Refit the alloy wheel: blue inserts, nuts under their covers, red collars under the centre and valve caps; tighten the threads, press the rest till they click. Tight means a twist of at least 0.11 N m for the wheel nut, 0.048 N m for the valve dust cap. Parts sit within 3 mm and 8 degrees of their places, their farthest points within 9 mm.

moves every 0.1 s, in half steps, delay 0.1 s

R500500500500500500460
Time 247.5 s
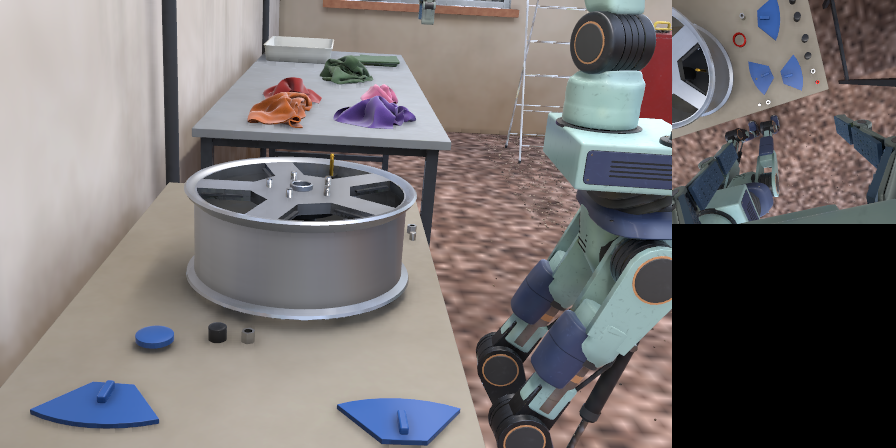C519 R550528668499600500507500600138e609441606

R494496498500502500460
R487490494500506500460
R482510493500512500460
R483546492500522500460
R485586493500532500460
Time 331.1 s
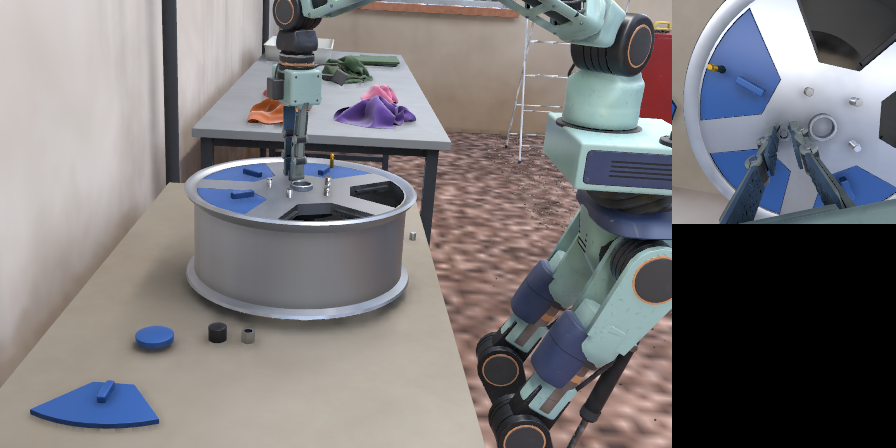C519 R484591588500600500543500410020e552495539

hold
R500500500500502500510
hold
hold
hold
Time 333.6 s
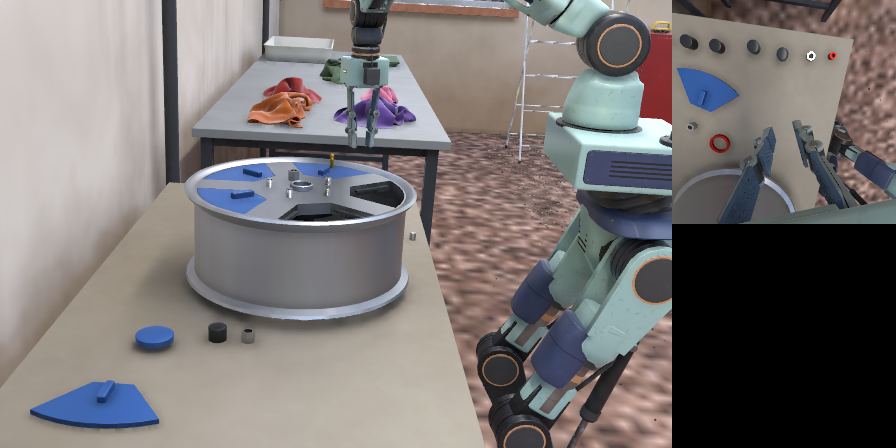C519 R520596678500600499591500541030e544485601

R543556603500442500500e514548595
R541562599502442501500e516556592
R537574591502442501500
R532588579502446501500
R522588553502460501500
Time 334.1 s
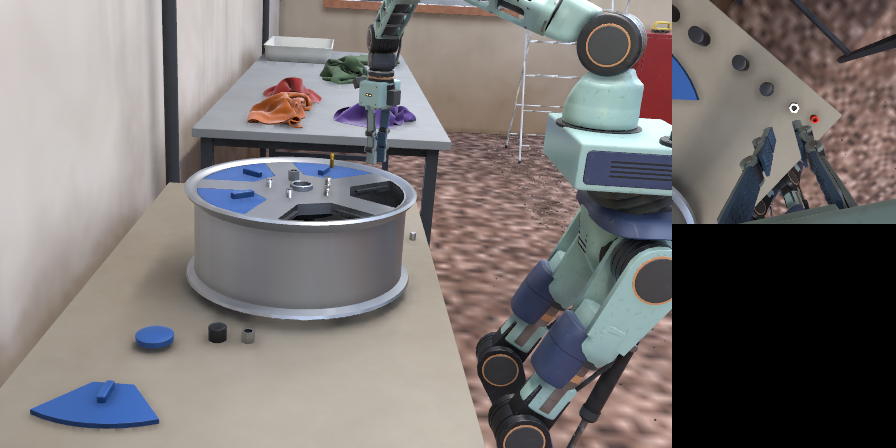C519 R531613705500600499557500582030e549498629

R510576526502478501500
R501548506502492501500
R498522499503498500500
R498504499
hold
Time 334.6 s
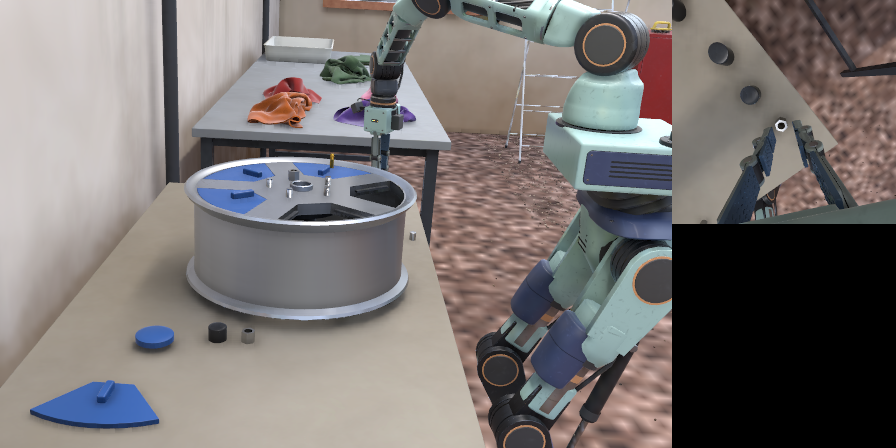C519 R533627710500600500544500590030e552510639

R500498500500500500500
hold
R498510499500500500506
R495528496
R494536495500502500500
R497532498
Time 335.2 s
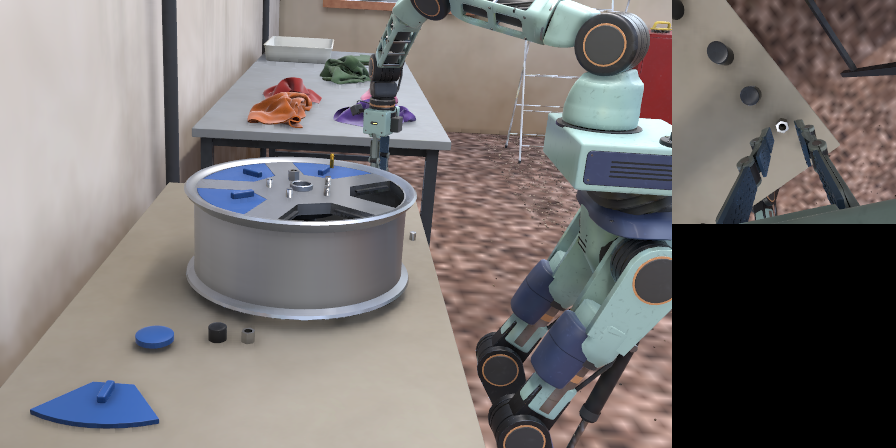C519 R533630710500600500544500590036e552512639

R500522500
R500516500
R499508502e495512496
Re495508496
hold
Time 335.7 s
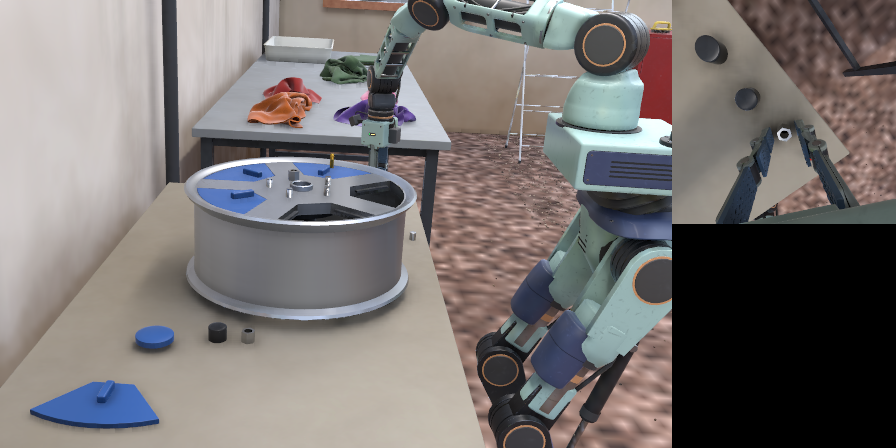C519 R532636710500600500545500590036e551516639

hold
hold
R501500498500500500464
hold
R498500499
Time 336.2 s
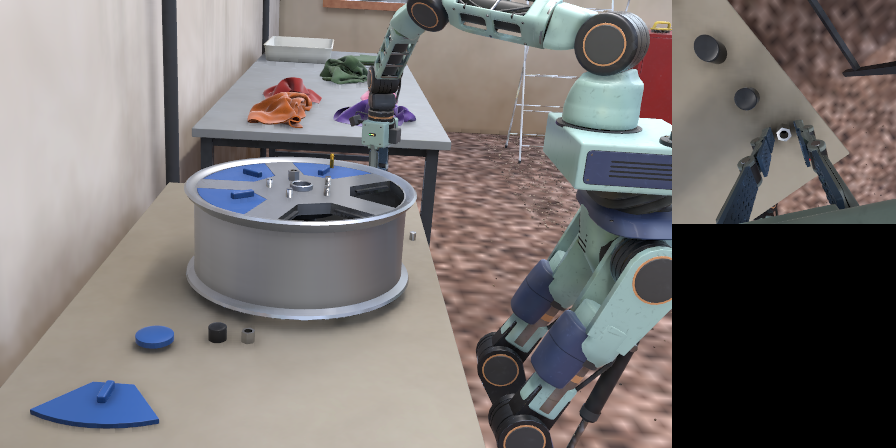C519 R532636710500600500544500590031e551517639

hold
hold
hold
hold
hold
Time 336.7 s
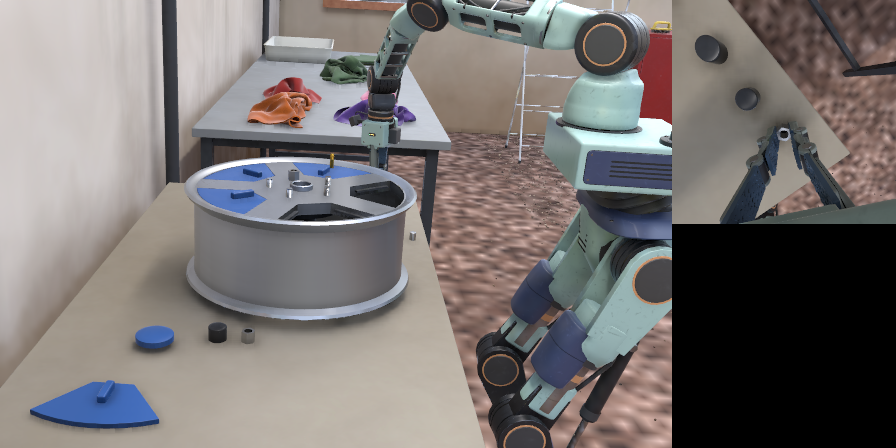C519 R532636709500600500544500590018e551517639

R500486500
R500462500500498500500
R494434488500486500500
R485412468498468499500
R473406440498450499500
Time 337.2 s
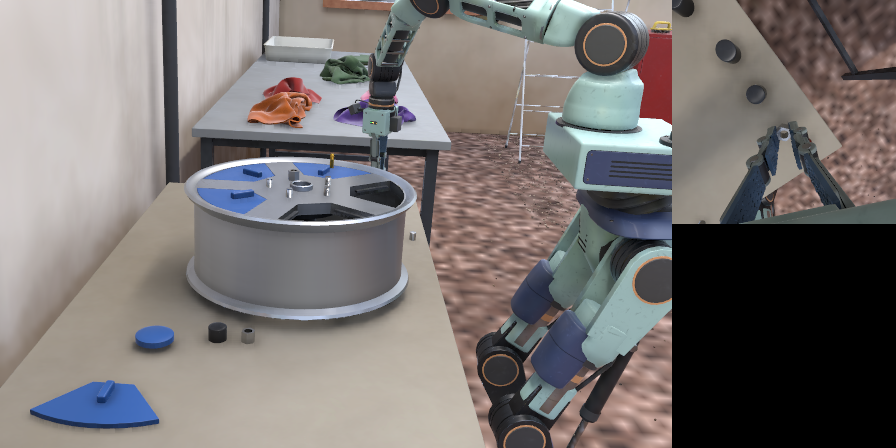C519 R531626708499600501538500593018e551510637

R464414420498436499500
R460426406498428499500e495420429
R456436401497426498500
R454444397497426498500
R453448396498426499500
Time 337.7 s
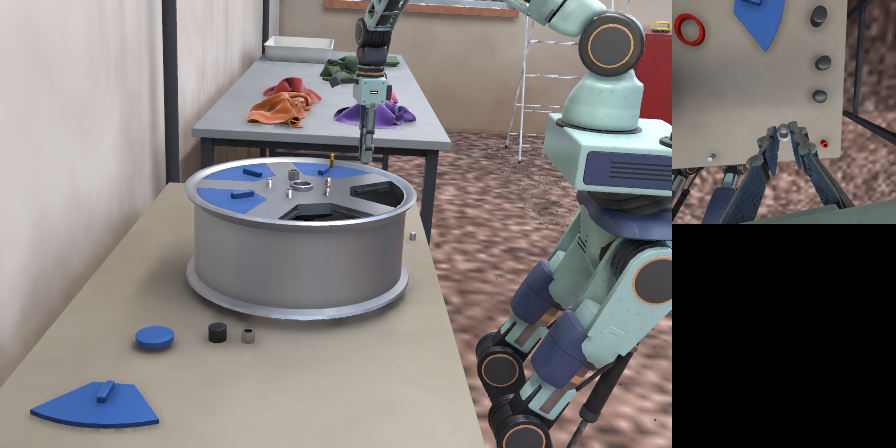C519 R521605684500600500476500597018e550486620

R454452394498428499500
R451454395498428499500e511452438
R451458395498428499500e513458442
R451460392498428499500e517462447
R452460390498428499500e519466451
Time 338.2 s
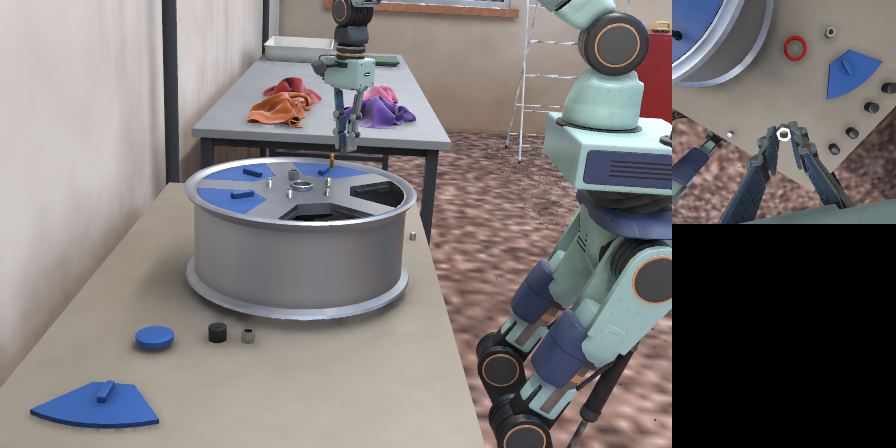C519 R508592655500600500420500559018e554471603

R450462389498428499500e519472454
R451466392498428499500e517478460
R451466392497428500500e514482463
R449466390497428500500
R449468388498428499500
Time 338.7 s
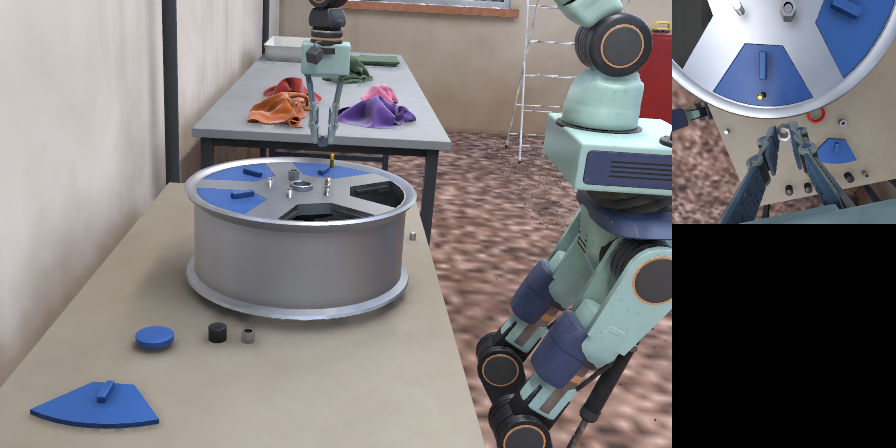C519 R495582625500600500400500494018e559464590

R450472389500428500500
R449474388499428502500
R449478388497428500500
R449484385498428499500e484518469
R452498393500434500500e479524465
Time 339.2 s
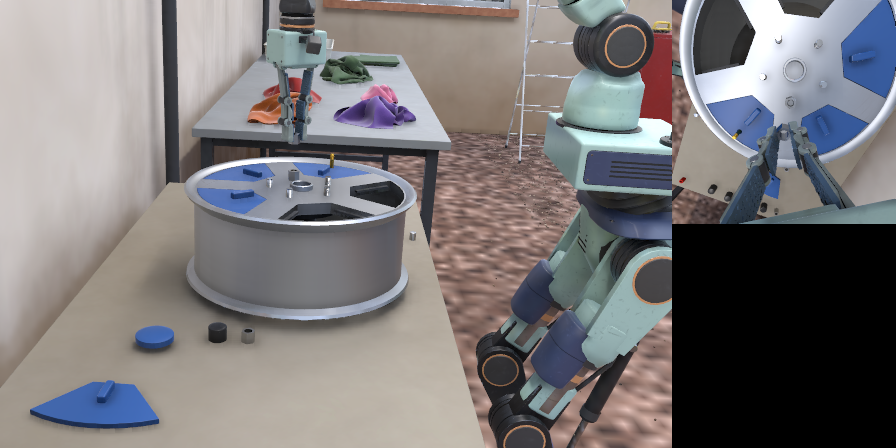C519 R482575594501600500426500432018e559463582

R459514404499446502500e475528470
R470532435499466502500
R483544466499482502500
R494538488
R500518500
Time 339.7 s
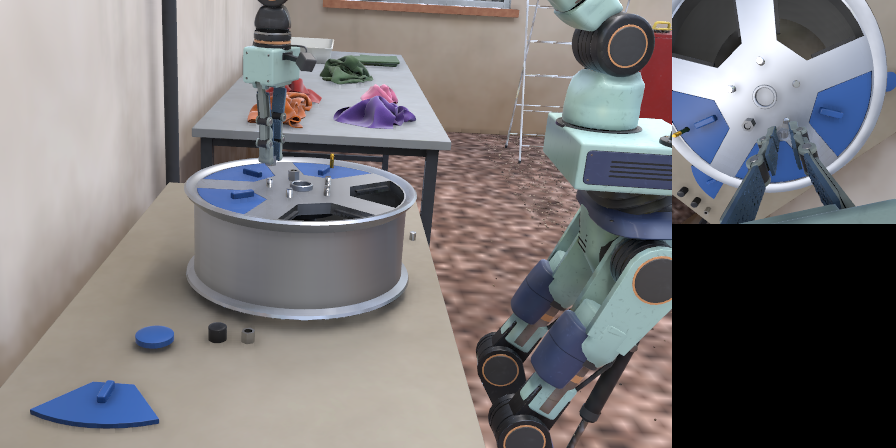C519 R474581576500600500456500410018e552471575

hold
hold
hold
R500506497498500499500
R498512493497500500500
R498514496
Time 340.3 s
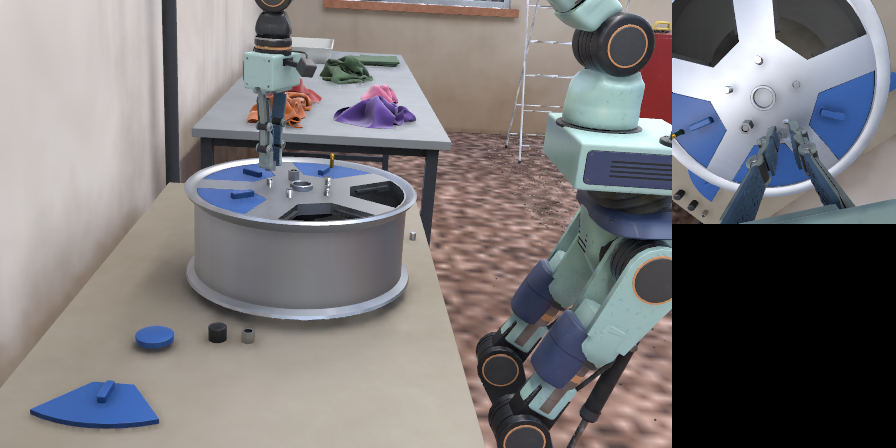C519 R474583575500600500455500411018e551472576

R501512498
hold
hold
hold
R498502499
R498506499
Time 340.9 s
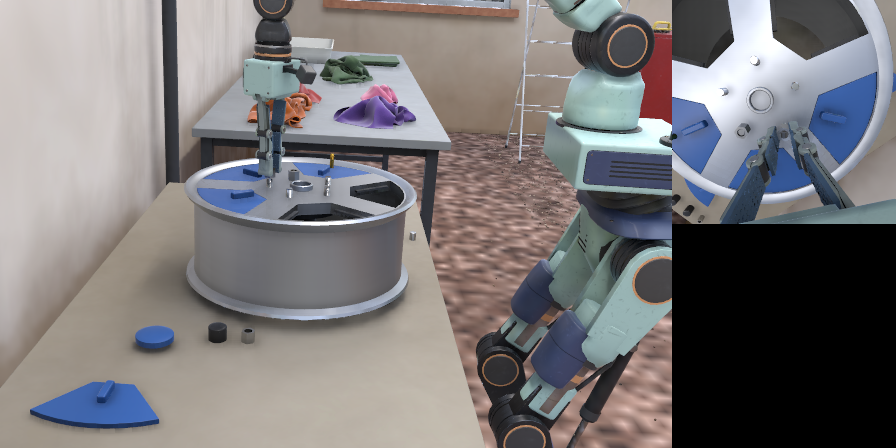C519 R474586575500600499455499411018e551473576

R498510499
R500512500
R500514500
R500514500
R500508500
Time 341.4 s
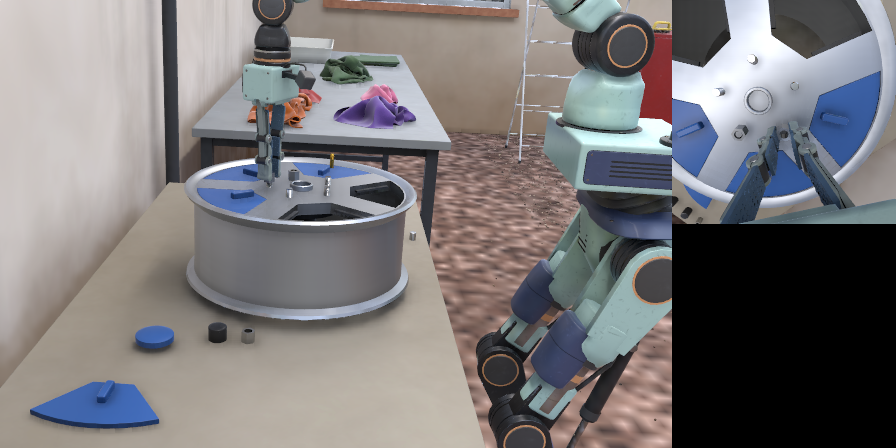C519 R474588575500600499455499411018e550474576

hold
hold
R500502500500522500500
R500502500500550500500
R500502500501582498500
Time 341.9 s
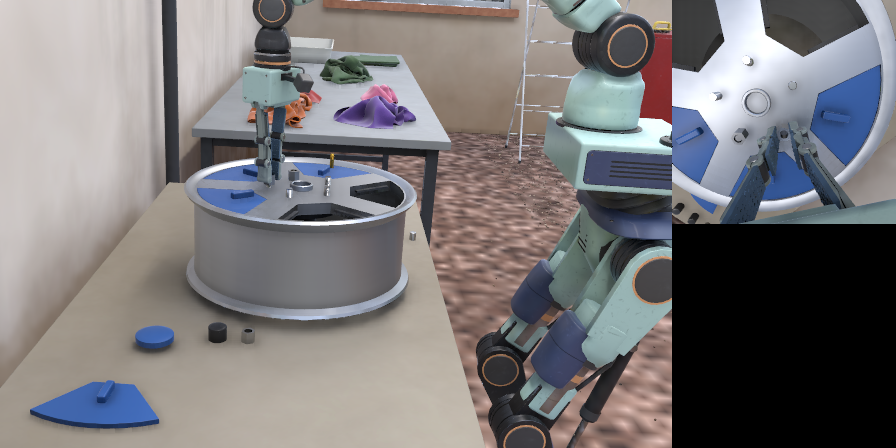C519 R474589575499600499445498416018e550475576

R500502500501606498500e500508464
R500502500500618500500
R500502500501620498500
R500502500501618498500e500514462
R500502500500618500500
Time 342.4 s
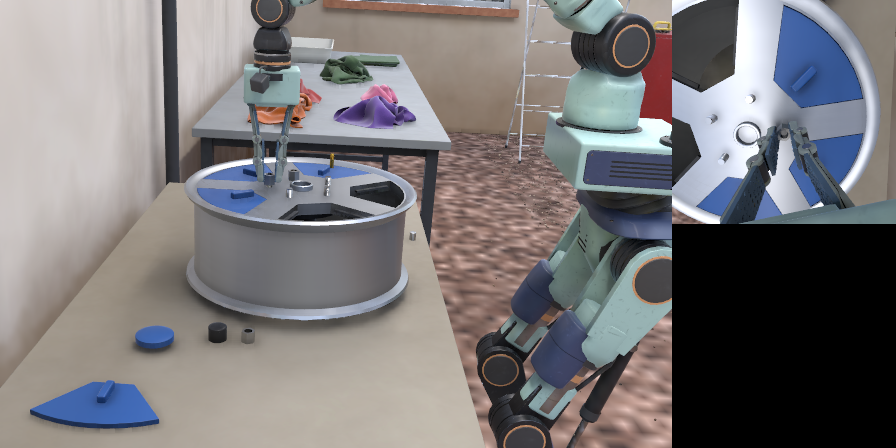C519 R474589575500600499400500502018e550476568

R499502502500620500500
R499502502500618500500e499518463
R499500502500618500500
R499500502501620498500
R499500502500618500500
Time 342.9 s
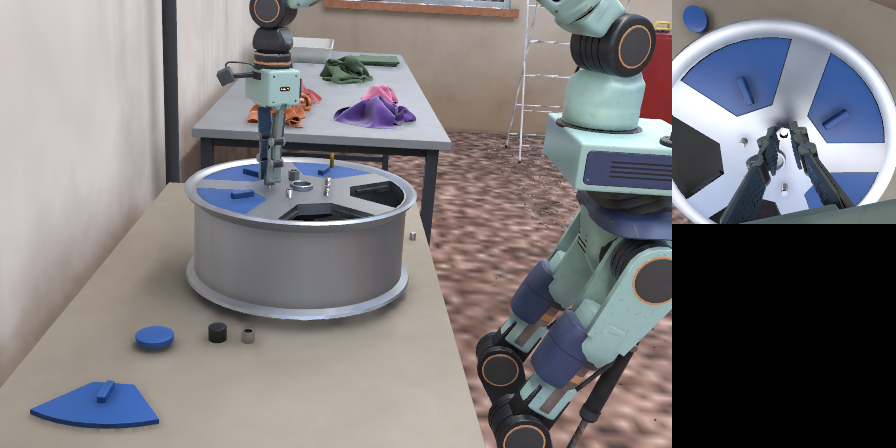C519 R474589574500600499457501590018e550480558

R499500502500620500500
R498500503500618500500e499522469
R498500503500618500500
R498500503500620500500
R498498503502618501500
